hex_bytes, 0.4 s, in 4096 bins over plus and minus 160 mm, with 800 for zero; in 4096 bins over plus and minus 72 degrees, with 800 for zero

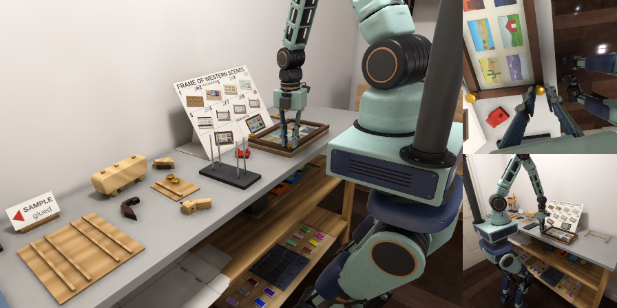R 177 416 999, 0 100 0, 83 0 -55, 23. Base. Camera 477, -3 41 91, 100 6 0

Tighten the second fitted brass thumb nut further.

8008008007FF7FBC6AFFF800800800
